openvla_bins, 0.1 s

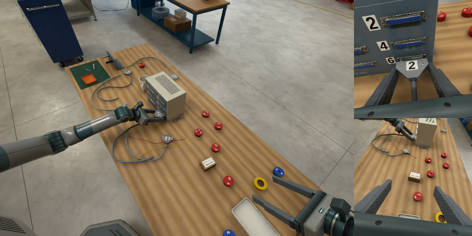R 303 240 570, -48 -12 87, 81 -43 39, 100. L -120 -15 1080, 63 2 78, 59 64 -49, 69. Camera 878, 4 -63 -77

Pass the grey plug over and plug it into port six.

128 128 128 128 128 128 199 130 126 129 127 129 132 118
